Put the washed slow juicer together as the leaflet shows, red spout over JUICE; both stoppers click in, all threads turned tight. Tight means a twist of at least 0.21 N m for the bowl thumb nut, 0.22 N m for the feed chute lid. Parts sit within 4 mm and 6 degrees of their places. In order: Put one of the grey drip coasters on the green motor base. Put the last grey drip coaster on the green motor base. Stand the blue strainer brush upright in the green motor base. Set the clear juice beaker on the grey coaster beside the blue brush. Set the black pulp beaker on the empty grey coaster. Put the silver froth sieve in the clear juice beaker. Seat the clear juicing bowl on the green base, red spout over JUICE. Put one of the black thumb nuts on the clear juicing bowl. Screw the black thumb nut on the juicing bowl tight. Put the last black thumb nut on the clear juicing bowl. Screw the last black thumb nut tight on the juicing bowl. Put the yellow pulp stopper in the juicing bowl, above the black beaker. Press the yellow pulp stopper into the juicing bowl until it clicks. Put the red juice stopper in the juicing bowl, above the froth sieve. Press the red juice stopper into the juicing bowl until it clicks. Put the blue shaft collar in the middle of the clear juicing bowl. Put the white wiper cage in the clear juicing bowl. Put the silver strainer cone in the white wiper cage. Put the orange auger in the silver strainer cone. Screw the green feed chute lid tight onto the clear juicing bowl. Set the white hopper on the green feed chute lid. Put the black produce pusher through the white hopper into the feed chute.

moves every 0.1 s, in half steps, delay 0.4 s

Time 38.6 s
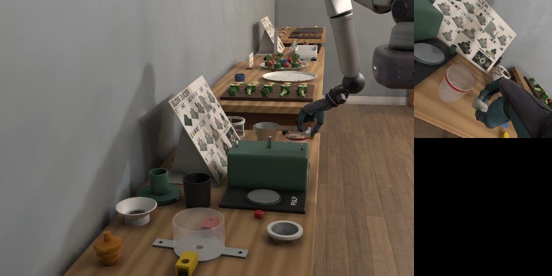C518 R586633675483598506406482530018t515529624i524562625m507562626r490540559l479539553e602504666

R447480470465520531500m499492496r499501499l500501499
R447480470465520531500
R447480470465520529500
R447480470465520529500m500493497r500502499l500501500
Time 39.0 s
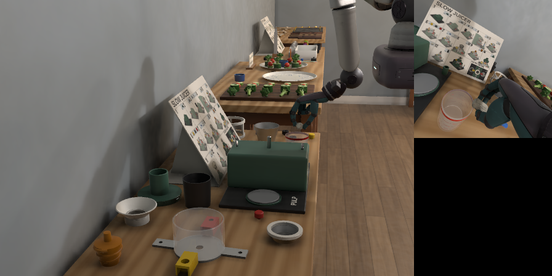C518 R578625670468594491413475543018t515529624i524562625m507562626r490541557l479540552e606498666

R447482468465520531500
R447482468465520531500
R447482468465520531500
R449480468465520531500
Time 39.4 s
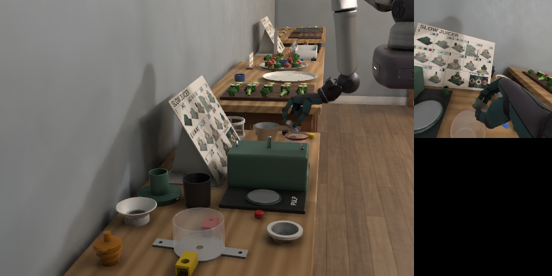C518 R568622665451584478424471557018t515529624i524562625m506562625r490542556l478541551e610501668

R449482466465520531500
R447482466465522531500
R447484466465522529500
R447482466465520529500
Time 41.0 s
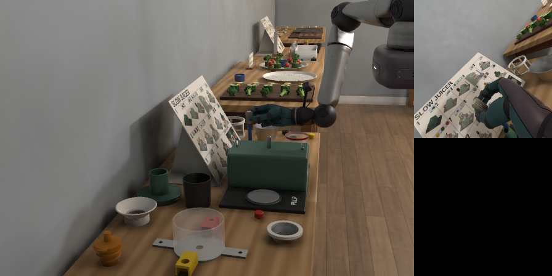C518 R532611644405512472472498596018t515529624i524562625m507562625r490543556l478542551e615534673

R500502500498500502500
R500506500496500504500
R500516500
R500522500
R502520498
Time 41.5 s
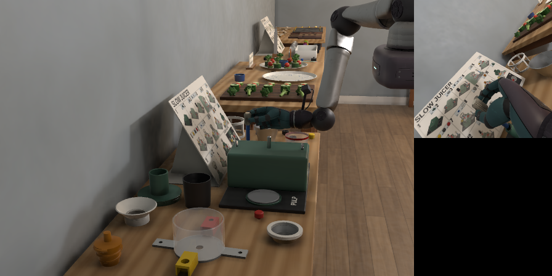C518 R532611644404510473473499596018t515529624i524562625m507562625r490543556l478542551e615538672

hold
Ri500494499
hold
hold
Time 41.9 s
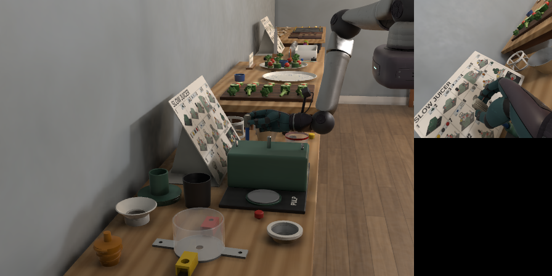C518 R531614644404508473473501596018t515529624i524562625m507562625r490543556l478542551e615540672

R502520500
R502538500
R502546498
R500538498
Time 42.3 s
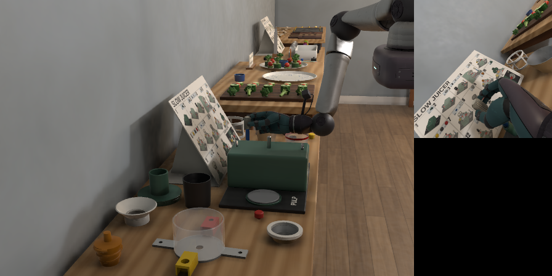C518 R531615644404508473473501596018t515529624i524562626m507562625r490543556l478542551e615541671

R502524498
hold
hold
hold
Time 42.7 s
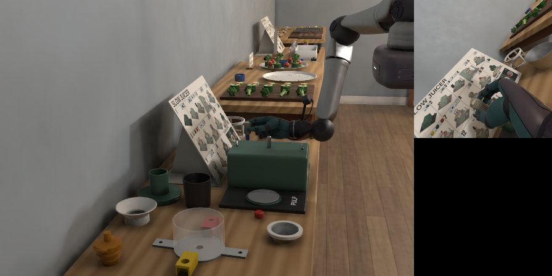C518 R531620644404508473473501596018t515529624i525562626m507562625r490543556l478542551e614545670

hold
Rt500506499i499497499m499496499
Rt499500500i500499500m500499500
Rt500498500i500502500m500502500
Rt500496500i500505500m500504500
Rt501490499i500513499m500512499r500499502l500499501
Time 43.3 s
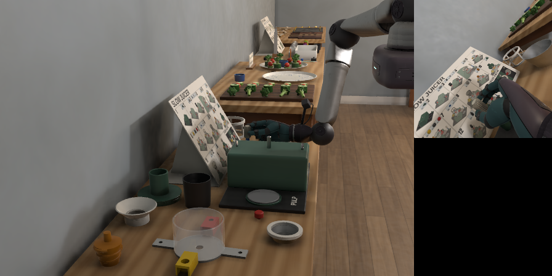C518 R531623644404508473473501596018t515529624i525562626m507562625r490543556l478542551e614548669

Rt501478499i500523499m500522499r500496503l501497503
Rt500470500i500530500m500531500r500499505l500499504
Rt500475500i499524500m500527500r500499504l501499503
Ri499515500r500501505l500501504
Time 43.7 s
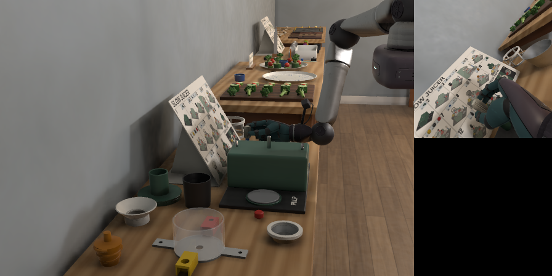C518 R531623644404508473473501596022t514527624i524564626m507564626r490543556l478542551e614548669

Rr500499505l501499504
Rl501499504
Rr500500502
R518494503r500500501
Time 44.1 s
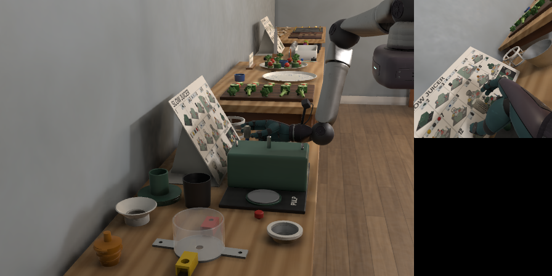C518 R531623644404508473473501596082t515498625i524595626m507595626r490541560l478540555e614548669

R548484512
R567474520504498494500
R565466520512492486500
R549468516519486477500
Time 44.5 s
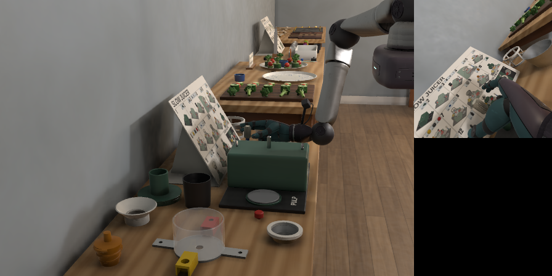C518 R531623644404508473473501596093t515493624i524601626m507601625r490540565l479539559e614548669

R538478515527482471500
R534488513529480467500
R536496513531478465500
R536498513531478463500
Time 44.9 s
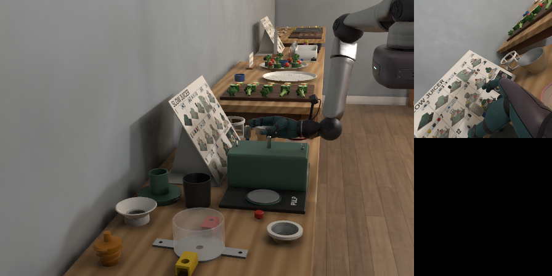C518 R539620646405511472472500596093t515493624i524601626m507601625r490540566l479539559e618542672

R536500513531478463500
R534498513531478463500
R534500513531478465500
R532500513531478465500e475426483
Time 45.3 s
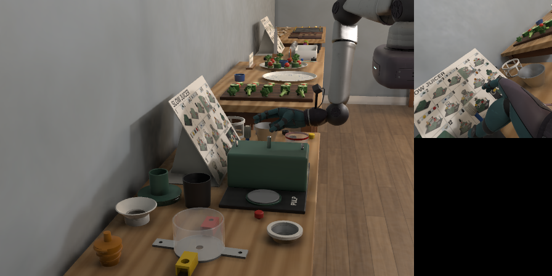C518 R546618649412532466461491592093t515493624i524601626m507601625r490540566l479539559e616527673

R532500511531480465500
R532500511531480463500
R534500509531478463500
R532500511531478463500
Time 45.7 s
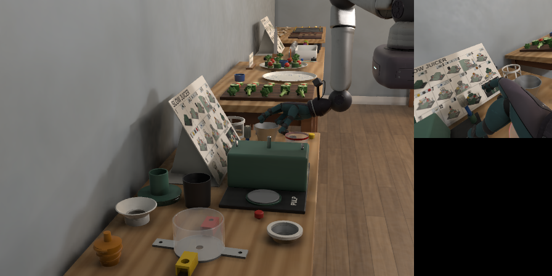C518 R552619651425555463448485584093t515493624i524601626m507601625r490540566l479539559e612514672

R532500511531478465500
R532500511531478465500
R532502509531478463500
R532502509531480463500
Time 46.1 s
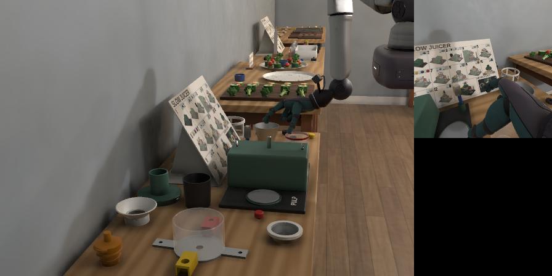C518 R557620653442574466435484575093t515493624i524601626m507601625r490540566l479539559e607503668

R532504507531480463500
R532504507531478463500
R532504507531478465500
R532504507529480465500
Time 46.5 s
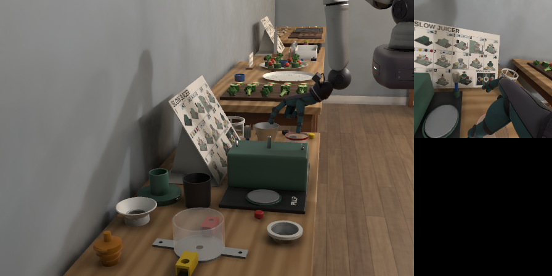C518 R563621655462589474424486563093t515493624i524601626m507601625r490540566l479539559e600494662

R530504507527482469500
R522502505521486475500
hold
hold
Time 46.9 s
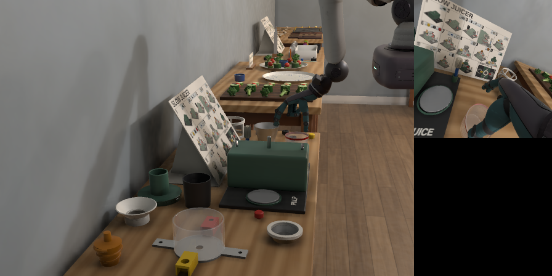C518 R569622657484598487415493552093t515493624i524601626m507601625r490540566l479539559e592488655

hold
hold
R502518498500498500500
R504538498502498500500
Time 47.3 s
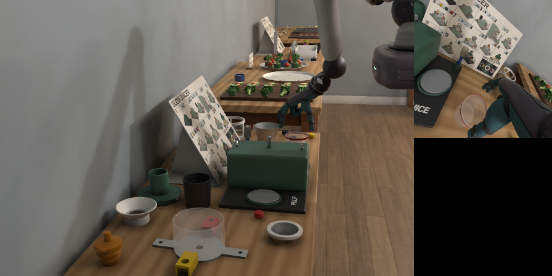C518 R573623658499600499410499544093t515493624i524601626m507601625r490540566l479539559e585486648

R504552498
R504554498
R502544500
R502532500
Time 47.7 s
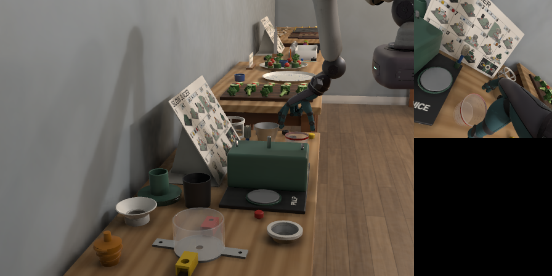C518 R574624659500600500410500543093t515493624i524601626m507601625r490540566l479539559e585486648

hold
R502508498
hold
hold
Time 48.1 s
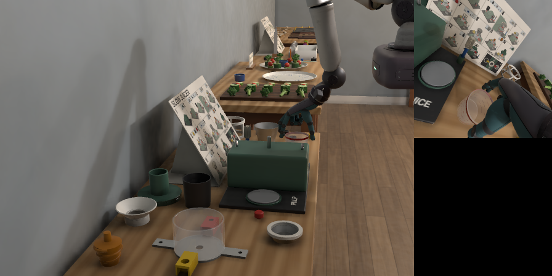C518 R574633659500600500409500542093t515493624i524601626m507601625r490540566l479539559e582495650

hold
Rt500506501i500496500m500495500
hold
Rt500506500m500495500
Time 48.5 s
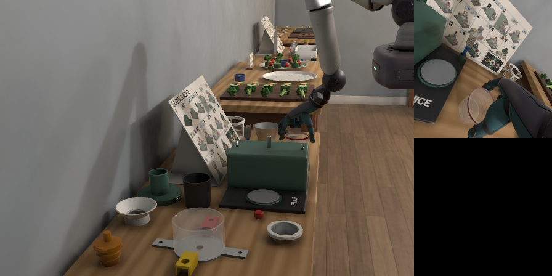C518 R574634659500600500409500543093t515493624i524601626m507601625r490540566l479539559e582497651

Ri500497500m500495500
Rt500503500i500497500m500495500
Rt500504500i500497500m500495500
Rt500505500i500497500m500495500
Ri500497500m500495500
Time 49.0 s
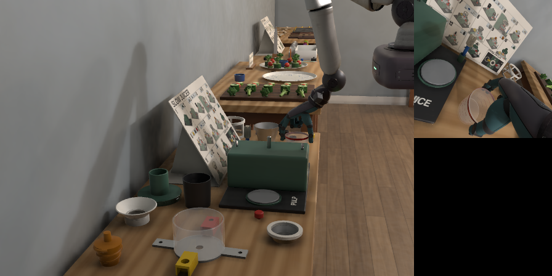C518 R574634659500600500409500543082t515499625i524596626m507596625r490540566l479539559e582497651

Rt500498500i500497500m499500500
Ri500497500m500501500
Ri500497500m500501500
Ri500497500
Rt500507501i500499500m500497500
Rt500514500i500496500m500493499r500500497l500501498
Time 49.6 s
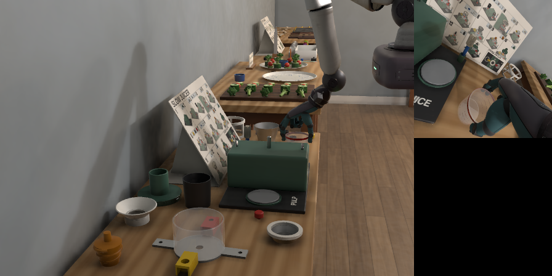C518 R574634659500600500409500543074t515502624i523591626m506591626r490540566l479539559e582497651

Rt501520500i500493500m500491499l501500497
Rt501517500i499492500r500500497l501500497
R500494498500498500500t501517500i499490500m500490499r500500497l501500498
R498470494r500500497l500500498
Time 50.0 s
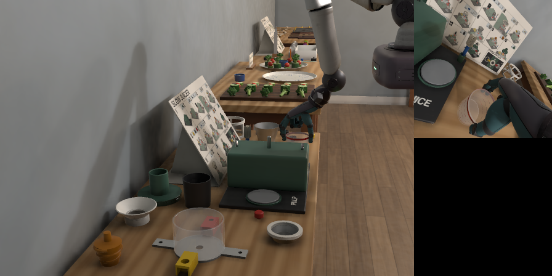C518 R574634659500600500409500543074t515501625i524590626m506590625r490540566l479539559e582497651

R490444486500494500500l500500498
R469440461500486500500r500500497l500500498
R446454434500478500500
R429470412500470500500r500501497l500501498
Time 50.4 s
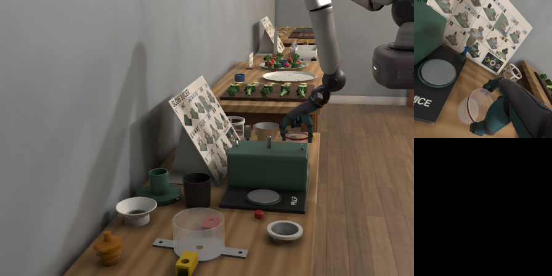C518 R574634658500600500409500542071t515503625i524590625m506589625r490540562l479539556e582497651

R419480404500466500500
R419484400500466500500
R421488402500466500500r499501499l500501499
R433500416500472500500
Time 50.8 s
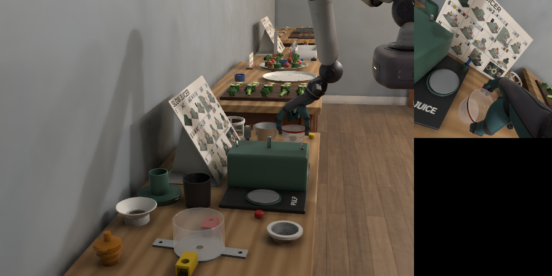C518 R568626652500600500406500535071t515503625i524589625m506589625r490540559l479539554e581489646

R448512438500478500500
R471514461500486500500r500501499l500501499
R485510480
hold
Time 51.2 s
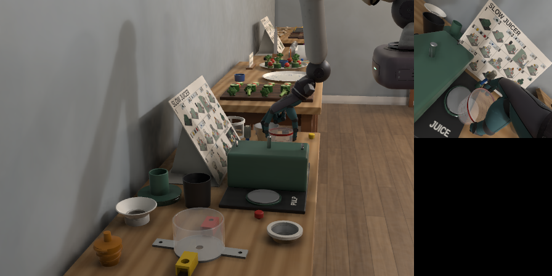C518 R555624637500600501401500517071t515503625i524589625m506589625r490541557l478541552e574485635

hold
hold
hold
hold
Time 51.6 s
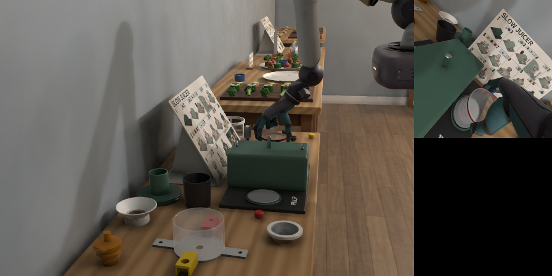C518 R550626630501600501400500509071t515503625i524589625m506589625r490542556l478542551e570487631

R504498502
hold
hold
R502498502
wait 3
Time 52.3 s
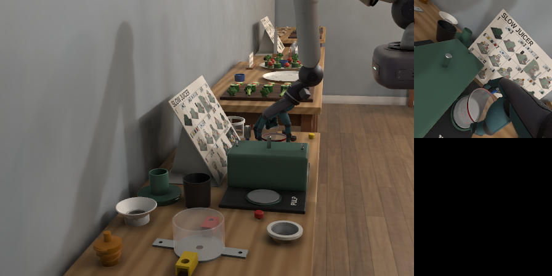C518 R550626630500600501400500509071t515503625i524589625m506589625r490542556l478542551e570487631

R500504500500500498500
R498508500500500494500
R498514498
R500516498
R502514500
hold
Rt500518499r500501500
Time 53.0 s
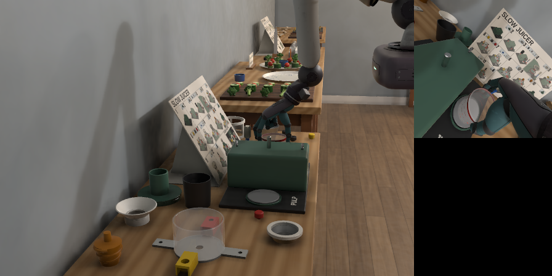C518 R550626631501600501400501509071t515503625i524589625m506589625r490542556l478542551e570487631

hold
hold
Rt500509501i500495501m500495500
Rt501500500i500499500m500499500r500499500
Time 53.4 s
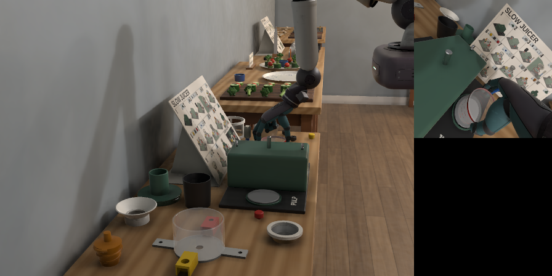C518 R550629630503600500400503509071t515503625i524589625m506589625r490542556l478542551e569489630

Rt500498500i500502500m500502500
Rt500496500i500505500m500504500
Rt500491500i500511500m500512500r500499502l500499501
Rt500491500l501497503
Rt500496500m500507500r500499506l500499504
Rl501499503
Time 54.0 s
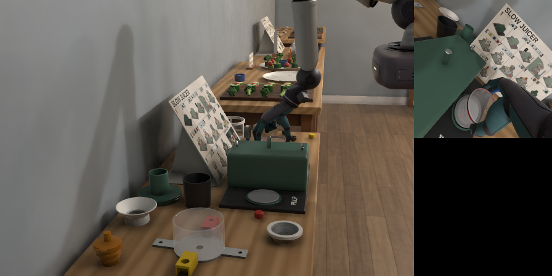C518 R550629631503600501400503509074t515501624i524590626m506590625r490542556l478542551e569489631

R502482498l500501504
R500450498r500500502l501499504
R490422486r500500502l501499504
R469410467498498500500r500500502
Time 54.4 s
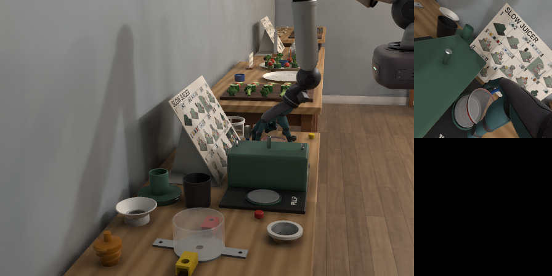C518 R550629631503600501400503509094t515492624i524601625m506601625r490541559l478540553e569489631

R446420442498494500500r500500502
R425440420498492502500r500500502l500500501
R413460409500492502500
R407470403500492502500
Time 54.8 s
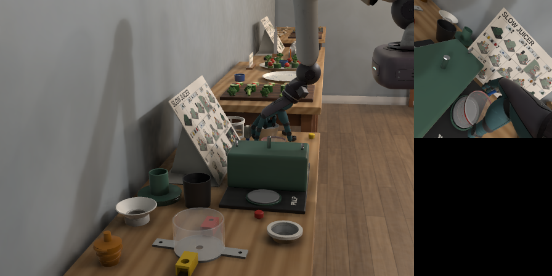C518 R549623630503600501400503509093t515493624i524601625m506601625r490541563l479539558e571483629

R407478401500492502500
R407482401500492502500
R407490401500492502500
R407498401500494502500
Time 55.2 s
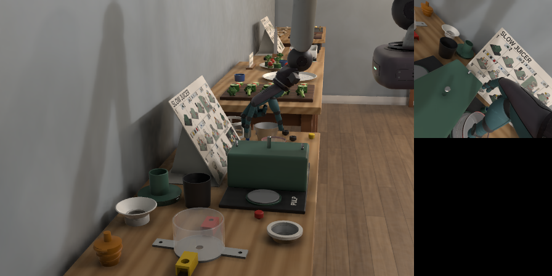C518 R539612620502600500400502505093t515493624i524601625m506601625r490541566l479539560e573473618

R407506401500494502500
R407512401498492502500
R407520403498492502500
R409526403498492502500
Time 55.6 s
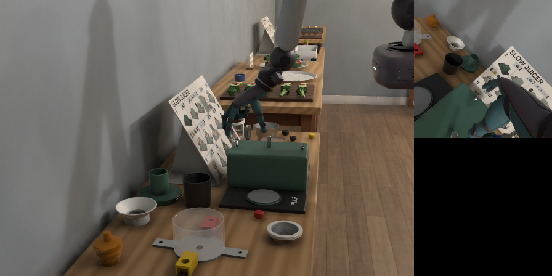C518 R523609604502600500400502501093t515493624i524601625m506601625r490541566l479539560e569471605

R409530405500492502500
R409532405500492502500
R419540416500494502500
R440550436500496502500
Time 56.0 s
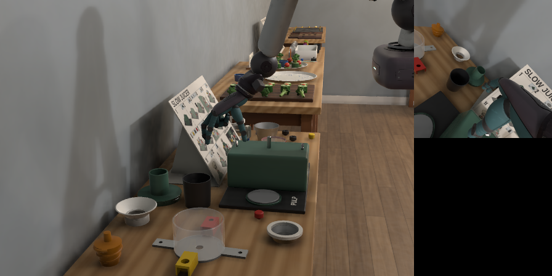C518 R508611588501600500400501497093t515493624i524601625m506601625r490541566l479539560e564476592

R463550459
R481534481500498502500
hold
hold
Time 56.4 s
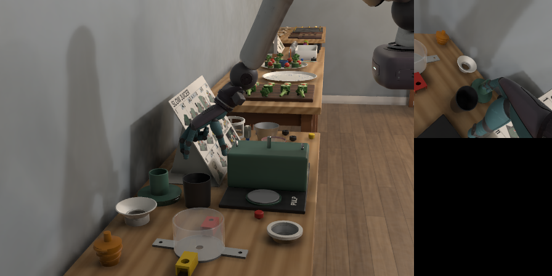C518 R493617573501600500400501493093t515493624i524601625m506601625r490541566l479539560e559486581

hold
hold
R504516502
R506536502
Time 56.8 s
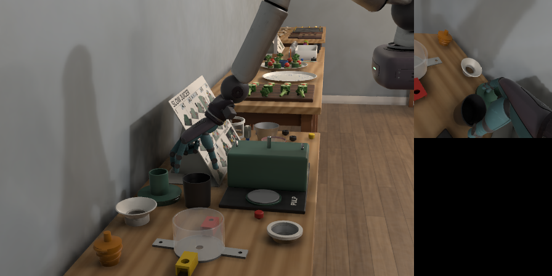C518 R488623568500600500400500492093t515493624i524601625m506601625r490541566l479539560e556493576

R506550504
R504552502
R502540502
R504530502
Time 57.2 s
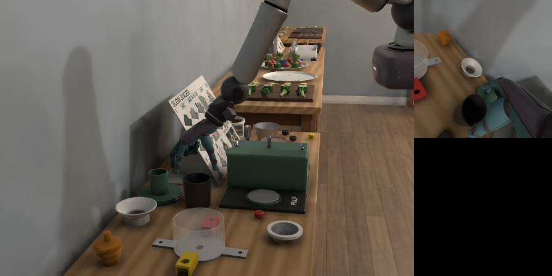C518 R488625568500600500400500491093t515493624i524601625m506601625r490541566l479539560e556494576

R502516502
hold
hold
hold
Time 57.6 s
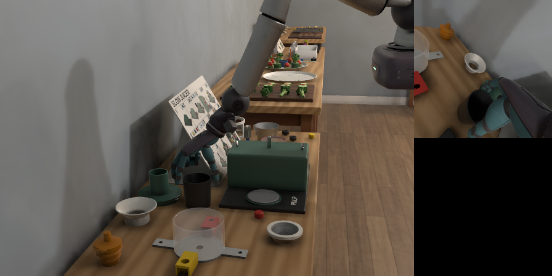C518 R488632568500600500400500491093t515493624i524601625m506601625r490541566l479539560e554501576

hold
Rt500504500i500495500m500495500
hold
Rt500504500i500496500m500495500
Rt500504500i500496500m500495500
Rt500504500i500496500m500495500
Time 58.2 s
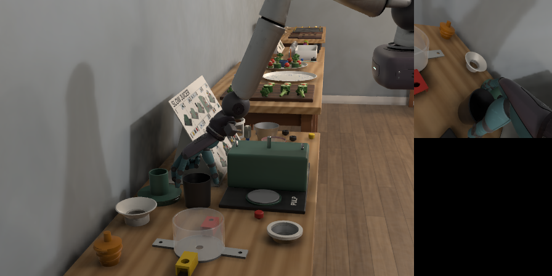C518 R488634568500600500400500491093t515493624i524601625m506601625r490541566l479539560e553503576

Rt500504500i500496500m500495500
Rt500504500i500496500m500495500
Rt500504500i500496500m500495500
Rt500499500i500496500m500501500
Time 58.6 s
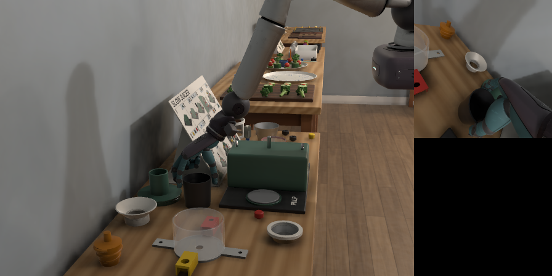C518 R488634568500600500400500491082t515498625i524595626m506595625r490541566l479539560e553503576

Rt500503500i500499500m500499500
Rt500511500i500497500m500496499r500500498l500501498
Rt500518500i499494500m500492499r500500497l501500497
Rt500518500i499492500m500491499l501500497
Rt501518500i499490500m500489499r500500497l501500497
R506482500r500500497
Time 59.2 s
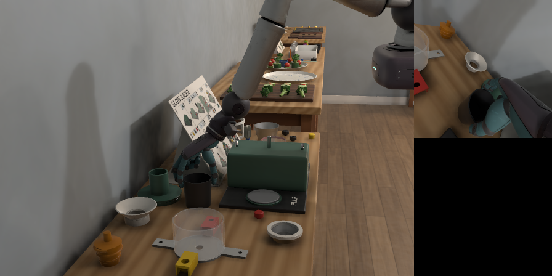C518 R488634568500600500400500491075t515501624i524590625m506591625r490541566l479539560e553503576

R510456502l500500498
R532440501r500500497l500500498
R566446502
R600464501t501519499r500501497l500501498
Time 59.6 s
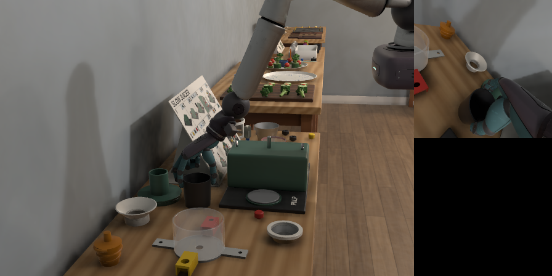C518 R488634568500600500400500491071t515503624i524590625m506590625r490540563l479539557e553503576

R620478502e523450477
R626484502
R630488502r499501498l500501498
R630488502
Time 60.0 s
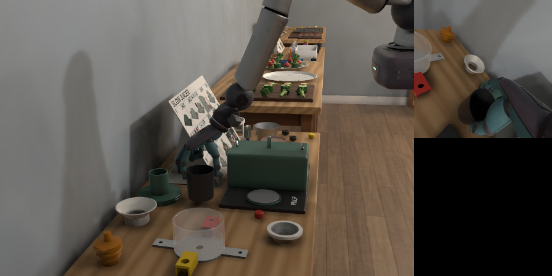C518 R492627568500600500400500491071t515503625i524589625m506589625r490540559l479539554e556495576

R630488504
R616496502
R594510503
R564516502
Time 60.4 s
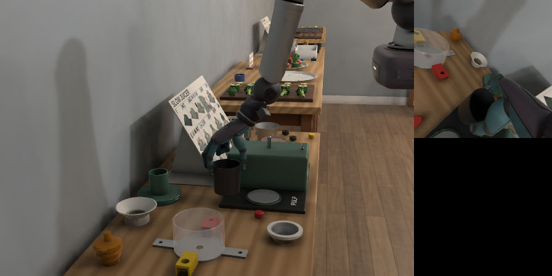C518 R511624568500600500400500491071t515503624i524589625m506590625r490541557l479541552e559487572

R536514503
hold
hold
R504498500
